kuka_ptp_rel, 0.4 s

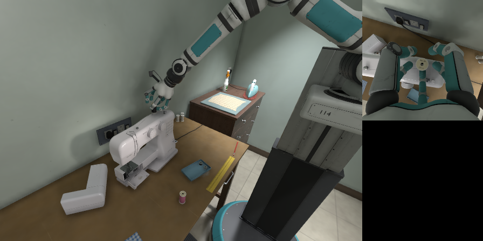R joints 73 52 86 1 7 143, 273 -714 324, 16 -54 -82, -75 47 -46, 50, tips 0 -33 146, 32 -10 146, 19 27 146, -20 27 146, -31 -10 146. Torso joints 908. Camera 805 -138 676, -70 -51 -50, -62 78 7

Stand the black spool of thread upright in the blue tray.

PTP_REL {A1 0.00, A2 -0.26, A3 0.32, A4 0.03, A5 -0.06, A6 -0.03}
GRIP(52.3)
